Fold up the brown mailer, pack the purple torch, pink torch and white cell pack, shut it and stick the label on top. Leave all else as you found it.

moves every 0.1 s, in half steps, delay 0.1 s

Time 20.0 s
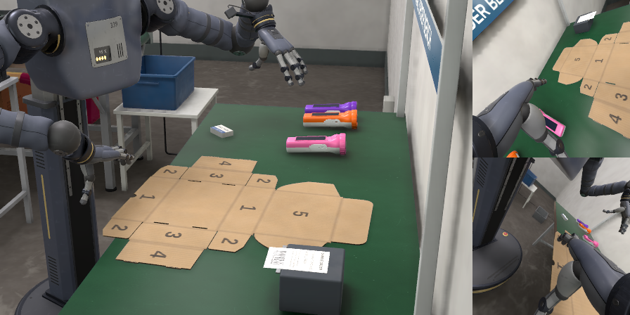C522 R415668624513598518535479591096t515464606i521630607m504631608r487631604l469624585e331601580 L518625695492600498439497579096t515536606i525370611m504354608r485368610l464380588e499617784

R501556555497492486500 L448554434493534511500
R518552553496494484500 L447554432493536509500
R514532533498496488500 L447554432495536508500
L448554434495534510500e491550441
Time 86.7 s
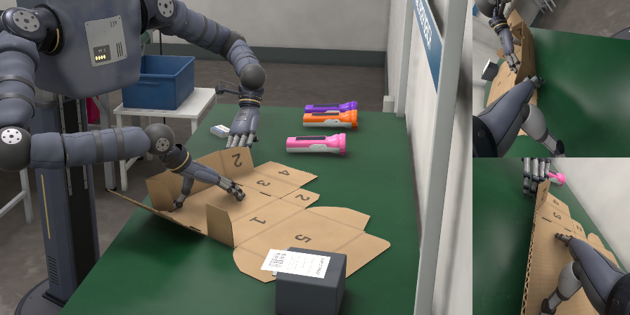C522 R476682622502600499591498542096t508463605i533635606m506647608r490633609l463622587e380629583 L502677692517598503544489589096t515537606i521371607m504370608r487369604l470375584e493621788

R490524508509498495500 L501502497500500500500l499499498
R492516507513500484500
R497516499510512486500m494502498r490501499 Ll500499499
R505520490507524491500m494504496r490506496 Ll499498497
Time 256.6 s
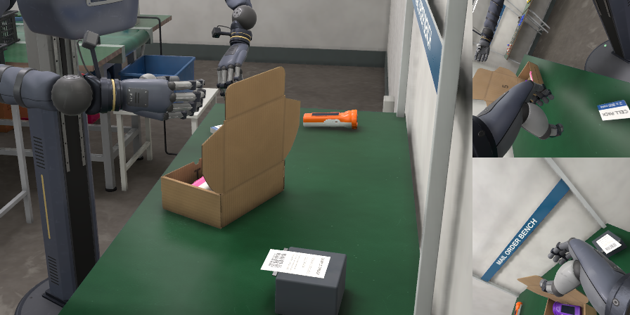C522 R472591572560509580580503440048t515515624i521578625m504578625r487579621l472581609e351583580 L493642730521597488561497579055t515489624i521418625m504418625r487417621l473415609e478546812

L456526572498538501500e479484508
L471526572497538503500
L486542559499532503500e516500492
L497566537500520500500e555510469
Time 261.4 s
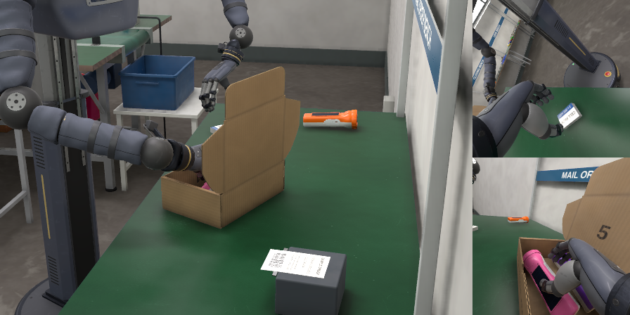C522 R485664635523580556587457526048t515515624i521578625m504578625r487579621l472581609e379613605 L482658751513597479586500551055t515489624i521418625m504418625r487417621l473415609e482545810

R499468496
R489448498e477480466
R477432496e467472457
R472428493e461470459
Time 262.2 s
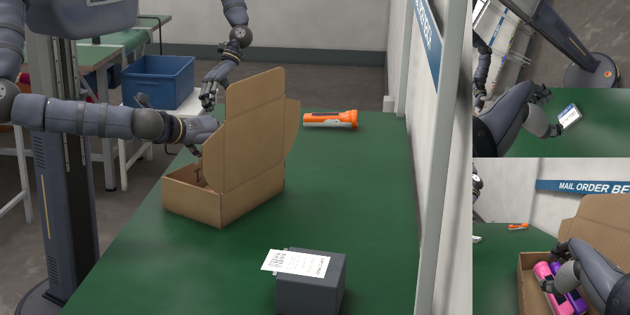C522 R481647633523580555587457526048t515515624i521578625m504578625r487579621l472581609e372606595 L482658751513597479586500551055t515489624i521418625m504418625r487417621l473415609e482545810

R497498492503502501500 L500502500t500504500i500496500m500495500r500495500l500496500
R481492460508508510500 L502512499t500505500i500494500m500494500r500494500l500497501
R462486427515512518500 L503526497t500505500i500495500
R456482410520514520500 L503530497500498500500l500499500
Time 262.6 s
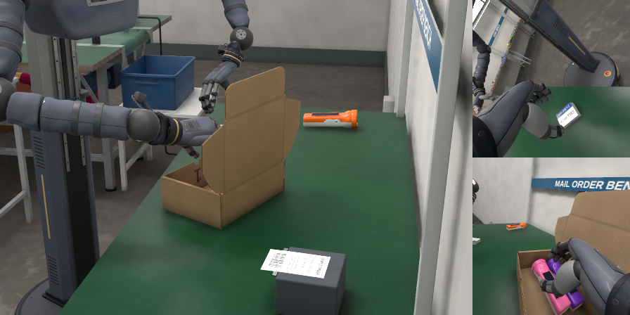C522 R478646627521579558590461520048t515515624i521578625m504578625r487579621l472581609e370605594 L483660751513597479586500551064t515492625i521413625m504414625r487413622l473412609e483546809

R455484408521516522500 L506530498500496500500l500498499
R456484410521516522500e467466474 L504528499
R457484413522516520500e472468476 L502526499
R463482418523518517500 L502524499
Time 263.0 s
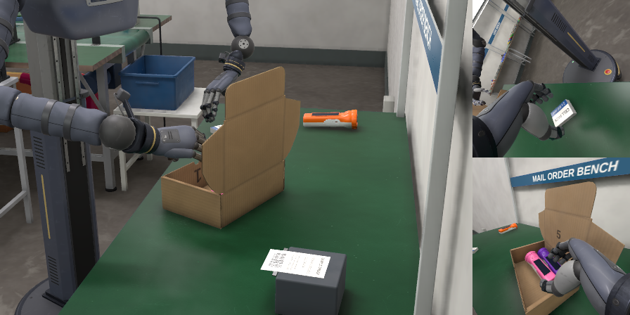C522 R468642608517572568596474503048t515515624i521578625m504578625r487579621l472581609e362599589 L483667750513597479585500553067t515494625i521412625m504413625r487412621l473410609e489549805

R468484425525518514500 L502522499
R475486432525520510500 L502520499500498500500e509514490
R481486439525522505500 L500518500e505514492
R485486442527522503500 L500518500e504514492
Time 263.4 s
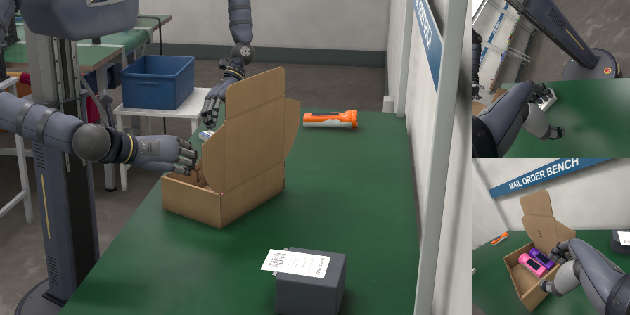C522 R461637590524557578597485482048t515515624i521578625m504578625r487579621l472581609e356595586 L484672750513597479585500553067t515494625i521412625m504413625r487412621l473410609e493553801

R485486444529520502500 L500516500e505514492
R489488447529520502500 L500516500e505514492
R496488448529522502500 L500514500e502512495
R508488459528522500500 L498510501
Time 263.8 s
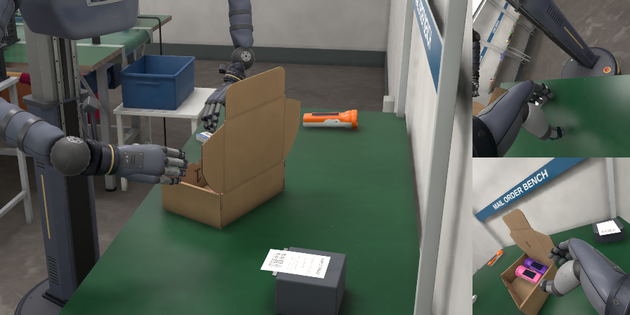C522 R459634580534542584594491466048t515515624i521578625m504578625r487579621l472581609e356595586 L484675750513597479585500553067t515494625i521412625m504413625r487412621l473410609e494555800

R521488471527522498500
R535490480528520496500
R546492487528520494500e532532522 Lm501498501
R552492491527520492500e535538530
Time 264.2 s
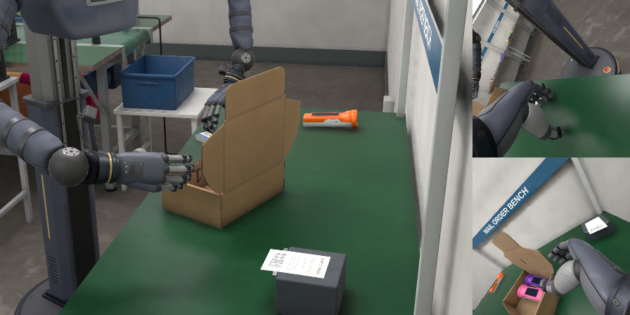C522 R465631573548523584587498451048t515515624i521578625m504578625r487579621l472581609e359598588 L484676750513597479585500553066t515494625i521412625m504413625r487412621l473410609e494556800

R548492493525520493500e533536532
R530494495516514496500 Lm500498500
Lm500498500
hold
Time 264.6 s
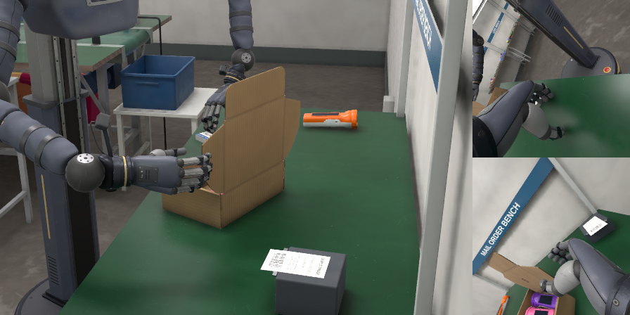C522 R474629572559509580581503441048t515515624i521578625m504578625r487579621l472581609e366605594 L484676750513597479585500553067t515494625i521412625m504412626r487412621l473410609e494556800

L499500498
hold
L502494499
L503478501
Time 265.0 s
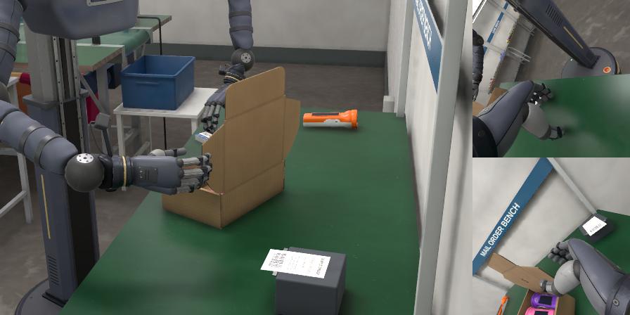C522 R474629572559509580580503441048t515515624i521578625m504578625r487579621l472581609e366605594 L484676750513597479585500553067t515494625i521412625m504411626r487412621l473410609e494556800

L498460501m500501500
L486450492
L475446484
L461444474
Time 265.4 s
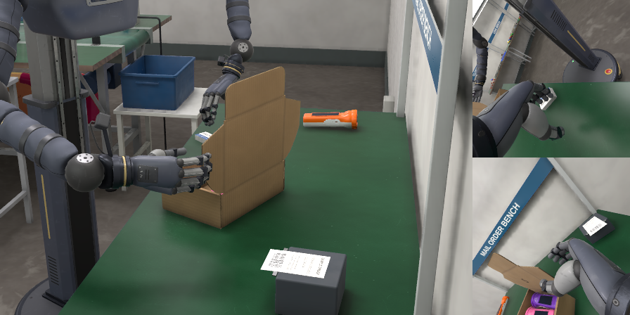C522 R474629572559509580580503441048t515515624i521578625m504578625r487579621l472581609e366605594 L482667749513597479585500553067t515494625i521412625m504412626r487412621l473410609e491551803

L457450471
L475470484
hold
L500500500
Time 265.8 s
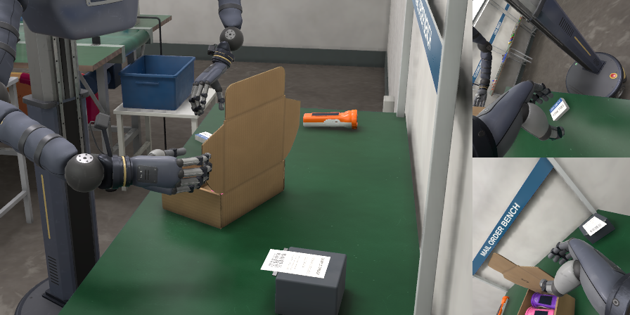C522 R474629572559509580580503441048t515515624i521578625m504578625r487579621l472581609e366605594 L475659745513597480585500553067t515494625i521412625m504412626r487412621l473410608e486545807

hold
L497504491
L489512459500496500500
L486524439500494500500
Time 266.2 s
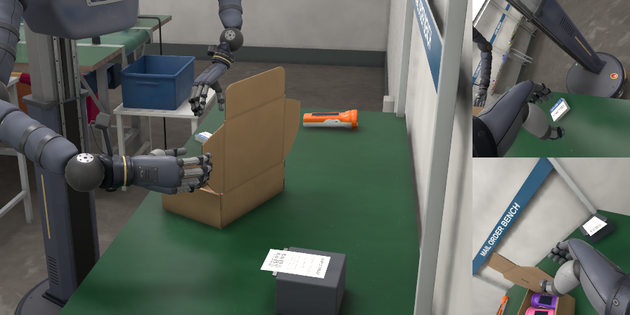C522 R474629572559509580580503441048t515515624i521578625m504578625r487579621l472581609e366605594 L475659743513597480584500554067t515494625i521412625m504412626r487412621l473410608e487546807

L489540453
L495550476500498500500
L497548492
L500542500
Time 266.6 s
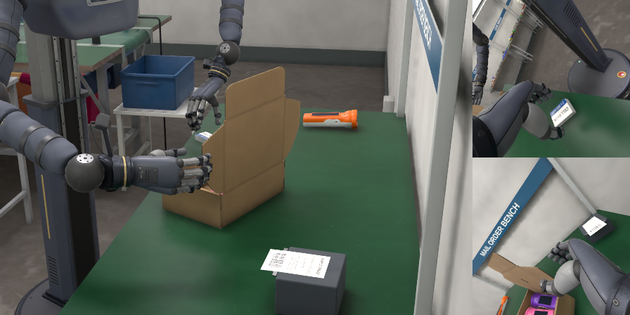C522 R474629572559509580580503441048t515515624i521578625m504578625r487579621l472581609e366605594 L473669734514597480583500556067t515494625i521412625m504412626r487412621l473410608e494555800

L498538501
L498532501
L502518499
hold
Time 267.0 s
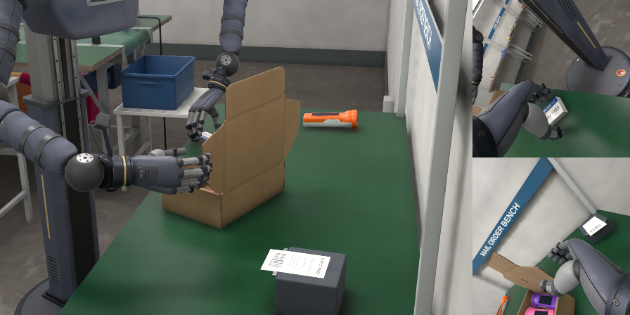C522 R474629572559509580580503441048t515515624i521578625m504578625r487579621l472581609e366605594 L473676734514597480583500556067t515494625i521412625m504412626r487412621l473410608e496562796

hold
Lt500495500i500506500m500506500r500506500l500508501
Lt500489500i500512500m500512500r500512500l500514501
Lt500489500i500512500m500512500r500512500l500513500
Lt500489500i500512500m500512500r500512500l500510500
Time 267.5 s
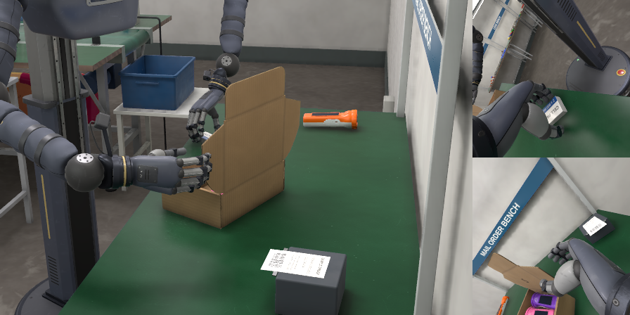C522 R474629572559509580580503441048t515515624i521578625m504578625r487579621l472581609e366605594 L473676734514597480583500556057t515490625i521417625m504418626r487417622l473418610e496562796

Lt500491500i500505500m500506500r500505500l500504500
Lt500497500i500505500m500505500r500505500l500502500
Lt500500499i500501499m500502499r500505500l500504500
Lt501496499i500504500m500503499
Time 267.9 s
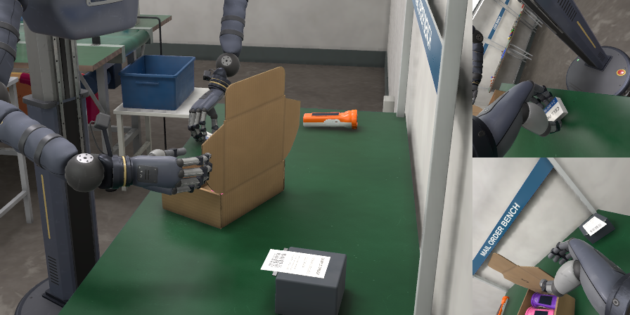C522 R474629572559509580580503441048t515515624i521578625m504578625r487579621l472581609e366605594 L473676734514597480583500556039t515480625i521426625m504427626r487428622l473427609e496562796

Lt501489498i500505499m500503499
Lt501487498i500506499m500503499
Lt500487498i500507499m500505499r501502500l500502500
hold
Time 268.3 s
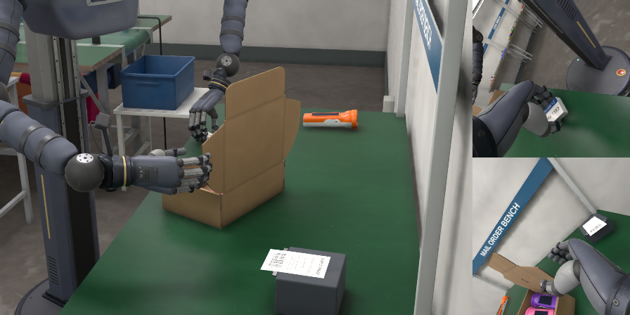C522 R474629572559509580580503441048t515515624i521578625m504578625r487579621l472581609e366605594 L473676734514597480583500556037t516480624i521427625m504429626r487431622l472431609e496562796

hold
Lr500503499
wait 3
L500474500
L500442500
L500418500
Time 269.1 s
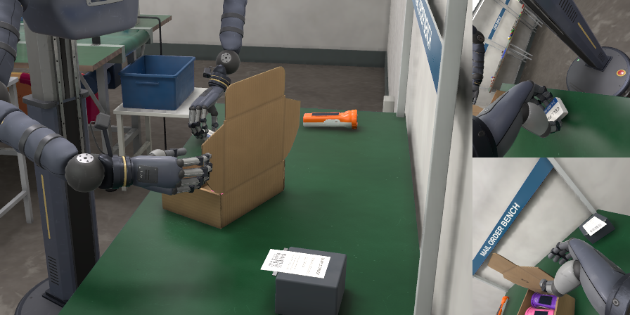C522 R474629572559509580580503441048t515515624i521578625m504578625r487579621l472581609e366605594 L473670734514597480583500556036t516480624i521428625m504429626r487432621l472432609e494558799

R498500501 L501406497500498500500
L505414485501492502500
L513434472501486502500
L526460454499476503500
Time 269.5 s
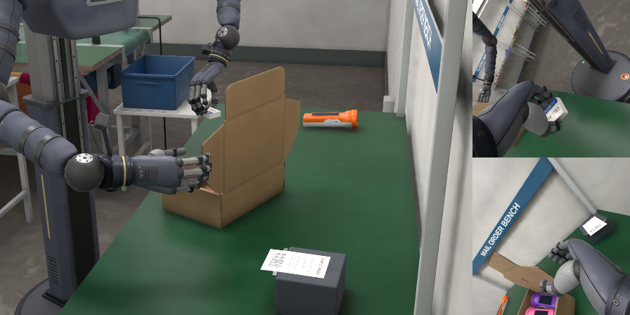C522 R474629572559509580580503441048t515515624i521578625m504578625r487579621l472581609e366605594 L474654732514597481580500559036t516480624i521428625m504429626r487433621l472432609e489548805

L533484441499468503500
L534496432501466502500
L533498428500464500500t499487498r500501500
L527498430500466500500
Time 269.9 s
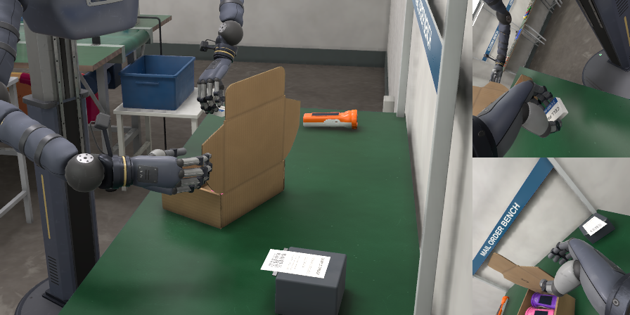C522 R474629572559509580580503441048t515515624i521578625m504578625r487579621l472581609e365605594 L481650719517597485565500576036t516480624i521428625m504429626r487433621l472432609e491550803

L522498434500470500500
L521500435500470500500
L517500432498466501500
L515498424498464501500
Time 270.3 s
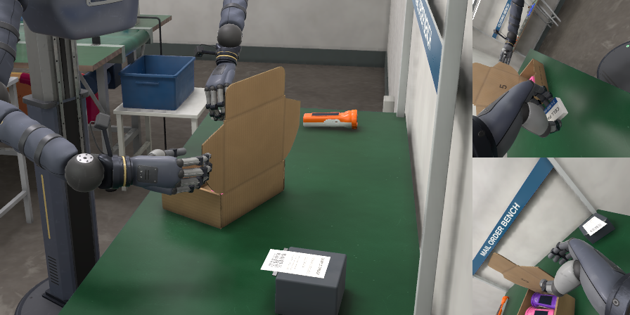C522 R474629572559509580580503441048t515515624i521578625m504578625r487579621l472581609e365605594 L487650702520597490542501591036t515480624i521428625m504429626r487432622l472432609e498560794

L511498419499462498500t499488498
L505500421499460498500
L498498426499460498500
L495498434499460498500
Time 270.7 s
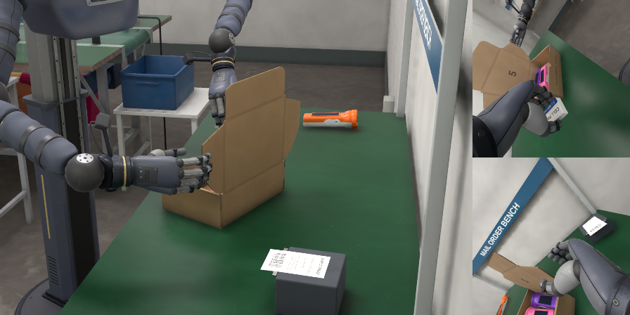C522 R474629572559509580580503441048t515515624i521578625m504578625r487579621l472581609e365605594 L488650687523597495517501598036t514480624i521428625m504429626r487432622l472432609e501572787

L490498440497462499500
L489500442497462499500t500489498i500506499
L494500438499462498500
L502500435499464498500
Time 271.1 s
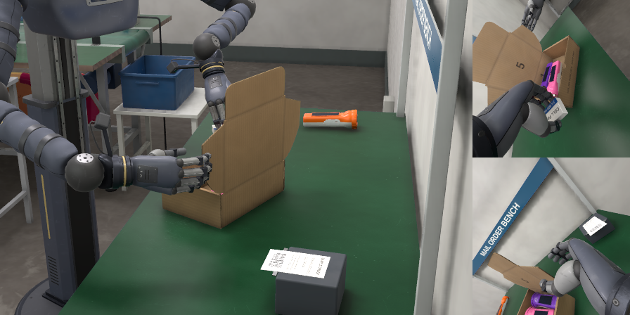C522 R474629572559509580580503441048t515515624i521578625m504578625r487579621l472581609e365605594 L486650672524597502484502599037t514480624i521428625m504429626r487432622l472432609e499592770

L507500431499464496500t500488498
L510500430497462497500
L512498429497462499500
L514498429499464498500
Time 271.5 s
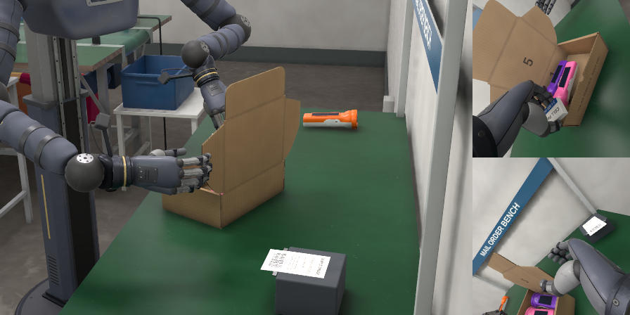C522 R474629572559509580580503441048t515515624i521578625m504578625r487579621l472581609e365605594 L488650659524597506460504592036t514480624i521428625m504429626r487432622l472432609e496602757

L516498428499464498500
L514500429497464499500
L516500428497462499500e473514405
L511502426499466498500e473506403
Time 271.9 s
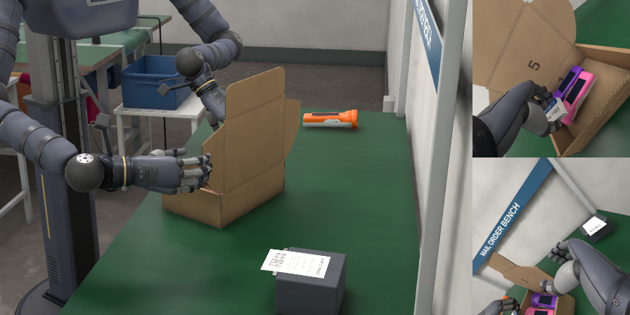C522 R474629572559509580580503441048t515515624i521578625m504578625r487579621l472581609e365605594 L491650643522597512436505577036t514480624i521428625m504429626r487432622l472432609e489610736

L493514424499476498500e474500407
L482530430499486498500e471498421
L483550449500494500500e470502447
L488562468498498501500t501488498e472508472
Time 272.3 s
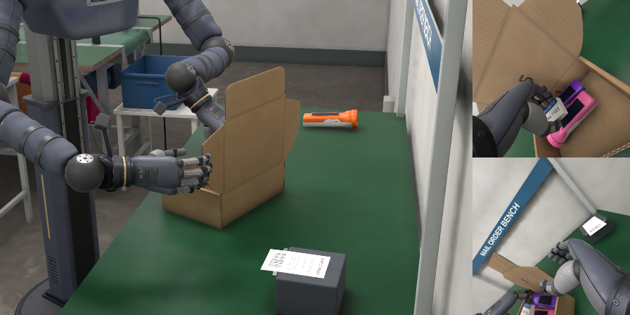C522 R474629572559509580580503441048t515515624i521578625m504578625r487579621l472581609e365605594 L490654627520597516424505565036t514480624i521428625m504429626r487432622l472432609e483610716

L495558487
L499542498
L501520502
hold
